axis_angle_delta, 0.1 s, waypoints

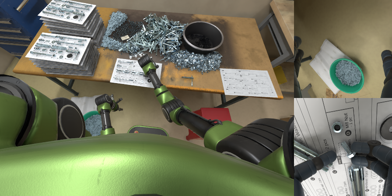R 611 60 753, 0 0 -100, -99 11 0, 21, tips 0 -18 129, 12 20 130, -12 19 130. L 358 300 640, 48 14 -87, -62 -65 -45, 126, tips 0 75 145, 12 -74 147, -12 -74 147. Camera 88 7 1533, 36 4 -93, 11 -99 0

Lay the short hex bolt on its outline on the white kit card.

right position: 0.0 0.0 0.0; rotation: 0.64 -0.70 0.32 0.6; gripper: 2.0; thumb: 0.0 0.0 0.0; index: 0.0 -0.1 0.0; middle: 0.0 -0.1 0.0
left position: 0.0 0.0 0.0; rotation: -0.80 -0.37 0.46 0.3
